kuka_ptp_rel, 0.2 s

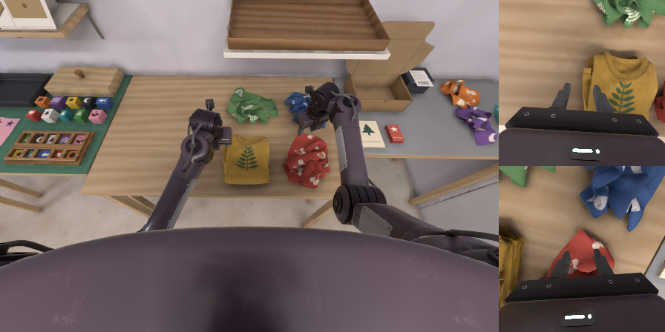R joints 32 5 4 64 -46 -86 21, 620 -233 879, 14 0 -99, 33 -94 5, 45. L joints 8 5 -22 103 8 -89 14, 526 113 921, 34 0 -94, -1 -100 0, 44. Torso joints 820. Base. Head 0 62. Camera 121 0 1511, 47 0 -88, 0 -100 0

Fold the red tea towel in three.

R: PTP_REL {A1 4.05, A2 0.88, A3 -2.02, A4 -7.47, A5 1.90, A6 2.22, A7 -2.04}
